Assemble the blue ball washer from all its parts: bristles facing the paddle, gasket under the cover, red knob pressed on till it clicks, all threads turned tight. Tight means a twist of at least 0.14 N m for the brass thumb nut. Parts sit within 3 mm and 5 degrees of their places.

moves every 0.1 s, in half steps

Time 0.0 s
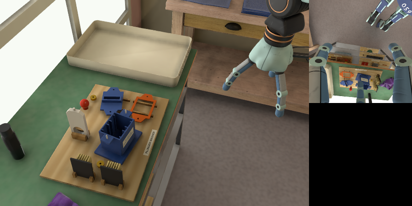C546 R566632392500600500438500422142t500418647i571541647m429541647e600517331

hold
B504499500
B515497500
B529494500
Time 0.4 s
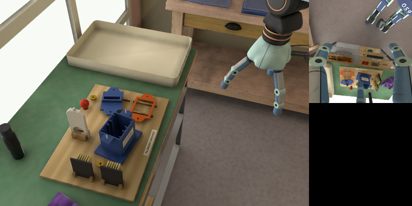C546 R565632394500600501438500422142t500418647i571541647m429541647e598517333

B543491500
B552488500
B557487500
B557487500
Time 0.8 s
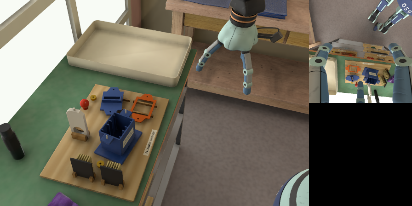C546 R549632413500600500438500422142t500418647i571541647m429541647e584517349

B554488501
B546490501
B534493500
B520496500
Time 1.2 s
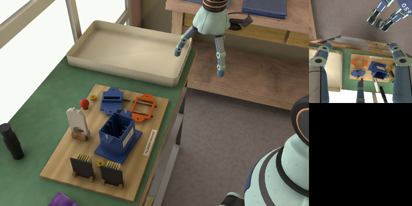C546 R536633428500600500438500422142t500418647i571541647m429541647e571517366

hold
hold
hold
hold
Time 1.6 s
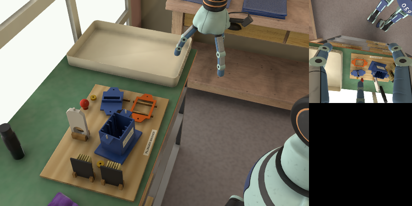C546 R537632428500600500438500422142t500418647i571541647m429541647e570517367

hold
hold
hold
R490506490t500502500i498499500m502499500
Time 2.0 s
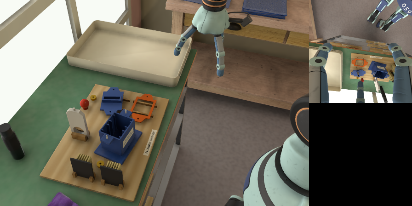C546 R536633428500600500438500422142t500418647i571541647m429541647e570517367

R477512477500498500500t500512500i490494500m510494500
R456522459497494500500i490494500m510494500
R440530444497492500500t500510499i491495499m509495499
R432536435496490502500t500507499i491495499m509495499
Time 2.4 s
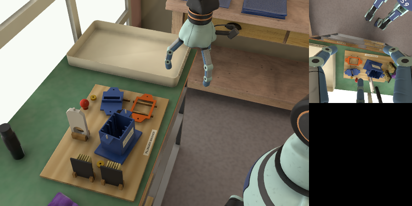C546 R526638418500600499441499419120t500432646i559534647m441534647e567518367

R428538430496488502500t500506500i490495500m510495500
R426540428495488504500t500505500i489494500m511494500
R425540430495486504500t500506500i489494500m511494500
R424540429495486504500t500507500i490494500m510494500
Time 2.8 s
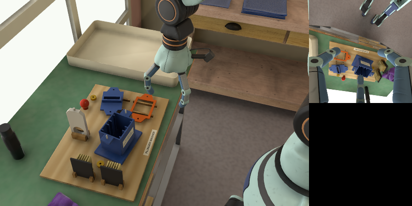C546 R512646404499600496448497414099t500438646i547528647m453528647e560520370

R424540429495486504500t500508500i490494500m510494500
R425538430494484505500t500509500i490494500m510494500
R426538428494484505500t500509500i490494500m510494500
R426540428494486505500t500509500i496497500m504497500
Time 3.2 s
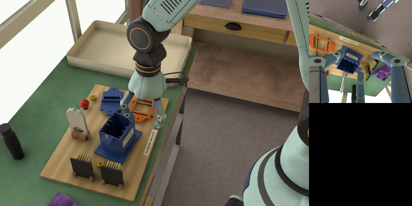C546 R493655387498600492460492409070t500450646i534520647m466520647e548525371

R424540429494486505500t500512500i496498500m504498500
R424540429495486504500t500508500i499500500m501500500
R425540430495488504500t500508499i487492497m513492497
R429542435495490504500t500504500i499499500m501499500
